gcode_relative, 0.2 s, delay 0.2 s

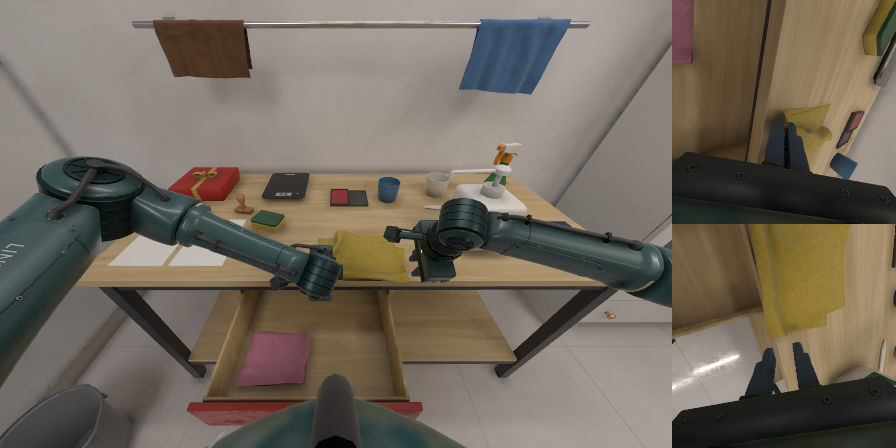R 461 -184 826, 42 0 -91, 91 1 42, 24. L 491 33 774, 67 2 -74, 74 0 67, 3. Base. Head 0 38. Camera 115 0 1217, 79 0 -62, 0 -100 0

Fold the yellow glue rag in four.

T1 G91 G1 X15.8 Y1.5 Z4.0 A0.0 B7.1 C0.0 S24.1
T2 G91 G1 X0.0 Y0.0 Z0.0 A0.0 B0.0 C0.0 S3.5
